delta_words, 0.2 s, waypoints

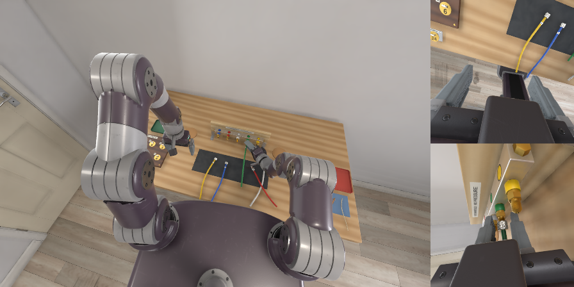R 193 869 552, -43 28 86, 37 92 -12, 28. L -152 665 394, 0 100 0, 99 0 -15, 94. Camera 946, 0 84 54, 100 0 0

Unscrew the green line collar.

R right 0 tipaway 3 tipleft 10 L left 1
